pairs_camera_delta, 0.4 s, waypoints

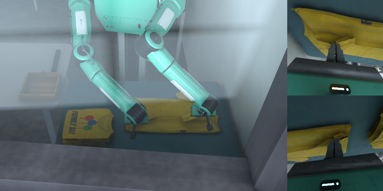R -38 135 1555, -4 26 96, -100 0 -4, 2. L 277 100 1562, -4 28 96, -100 -1 -3, 3. Base. Camera 1230, 3 -72 -69

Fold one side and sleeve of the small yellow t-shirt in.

R: position x=+0 y=+8 z=-21 rotation rx=-7.2 ry=-0.1 rz=-0.3 grip=+1 | L: position x=-1 y=+7 z=-48 rotation rx=-5.4 ry=+0.0 rz=-0.3 grip=-2 | base forward=+0 left=+0 turn_left=+0.0
